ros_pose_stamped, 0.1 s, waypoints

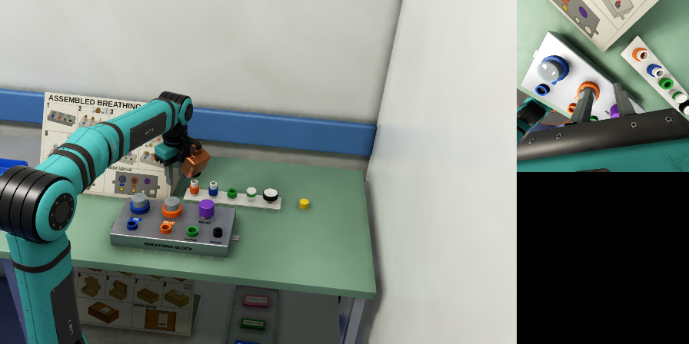R 562 -272 935, 0 1 -100, 63 -78 -1, 37. Base. Camera -713 -251 1845, 80 -17 -57, -16 -98 5
pose: {position: {x: 0.5621, y: -0.2721, z: 0.9345}, orientation: {x: -0.942, y: -0.335, z: -0.001, w: 0.004}}
gripper: {position: 0.0366}
base: {forward: 0.0000, left: 0.0000, turn_left: 0.000}

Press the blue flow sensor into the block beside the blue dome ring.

pose: {position: {x: 0.6159, y: -0.3652, z: 0.9037}, orientation: {x: -0.882, y: -0.471, z: 0.000, w: 0.000}}
base: {forward: 0.0000, left: 0.0002, turn_left: 0.000}
